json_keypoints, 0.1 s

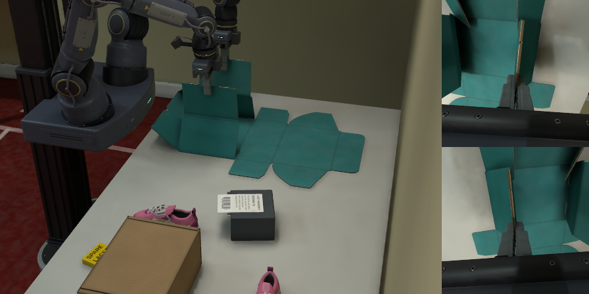R 436 -88 201, 0 14 -99, 0 99 14, 2. L 437 85 200, 0 -14 -99, 0 99 -14, 2. Base. Camera 961 -1693 1046, -25 81 -53, 96 28 -2
{"right": {"points": [436.1, -104.2, 320.2, 435.7, -98.6, 199.8, 435.7, -76.9, 202.8]}, "left": {"points": [437.3, 102.1, 318.3, 436.9, 95.8, 198.0, 436.9, 73.8, 201.2]}, "base": [0.0, 0.0, 0.000]}

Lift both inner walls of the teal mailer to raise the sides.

{"right": {"points": [437.5, -105.8, 319.0, 437.0, -97.4, 198.8, 437.0, -77.2, 202.0]}, "left": {"points": [438.1, 103.2, 318.4, 437.5, 94.2, 198.3, 437.5, 74.1, 201.6]}, "base": [0.1, 0.1, 0.000]}
